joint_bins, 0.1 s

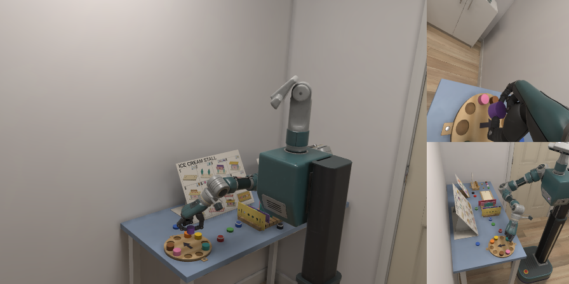R joints 56 15 -83 112 34 -71 29, 409 167 113, 13 -7 -99, 46 89 0, 16, tips 17 25 107, 17 67 108, 6 45 62, -10 42 56, -22 41 51. Torso joints 751. Base. Camera -730 1030 910, 73 -62 -28, -64 -77 4

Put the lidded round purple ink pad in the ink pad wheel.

126 128 124 122 132 140 115 3 128 128 128 128 128 128 128 128 128 128 128 128 128 128 128 128 128 128 128
